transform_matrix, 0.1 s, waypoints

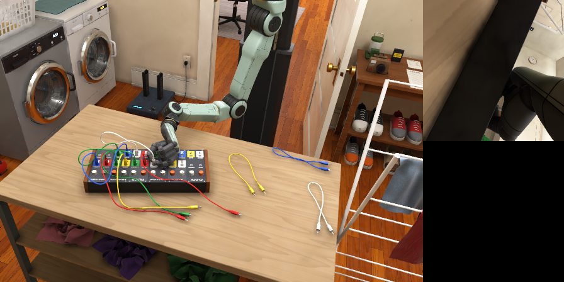R 693 -252 71, 89 -39 -23, 41 91 5, 0, tips 21 42 129, 24 68 132, 8 54 76, -13 52 67. Base. Camera 1662 221 993, -77 -20 -60, -30 95 6
matrix: -0.192 0.414 0.890 0.693 0.136 0.909 -0.394 -0.252 -0.972 0.045 -0.231 0.071; gripper: 0.000; thumb: 0.021 0.042 0.129; index: 0.024 0.068 0.132; middle: 0.008 0.054 0.076; ring: -0.013 0.052 0.067
base: 0.000 0.000 0.000

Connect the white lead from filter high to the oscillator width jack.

matrix: -0.191 0.413 0.890 0.694 0.134 0.909 -0.393 -0.253 -0.972 0.044 -0.230 0.071; thumb: 0.022 0.041 0.128; index: 0.025 0.067 0.131; middle: 0.008 0.053 0.077; ring: -0.013 0.051 0.067
base: 0.000 0.000 0.001
